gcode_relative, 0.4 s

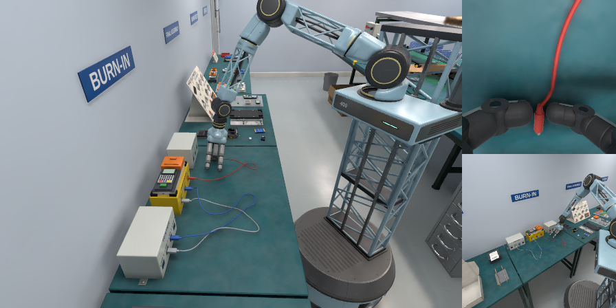R 600 -433 5, 19 0 -98, 41 91 8, 13, tips 0 -19 157, 30 123 159, 0 18 160, -30 125 157. Base. Camera 990 620 756, -35 -76 -55, -90 43 -2

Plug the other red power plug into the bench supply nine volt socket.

G91 G1 X-2.0 Y1.4 Z0.9 A0.0 B0.0 C0.0 S13.2
